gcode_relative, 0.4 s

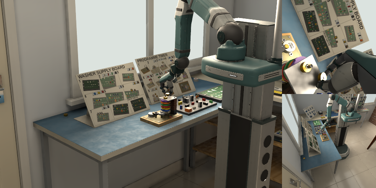R -5 -468 920, -33 -10 -94, 29 -96 0, 9, tips 23 29 126, 19 64 126, 7 43 74. Base. Camera 1511 1176 1625, -60 -74 -31, -78 63 -1

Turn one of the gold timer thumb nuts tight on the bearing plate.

G91 G1 X-0.3 Y0.0 Z-0.1 A0.0 B0.0 C0.0 S0.0
M100 (thumb) 1.4 19.2 -6.1
M100 (index) 2.4 -10.8 -2.0
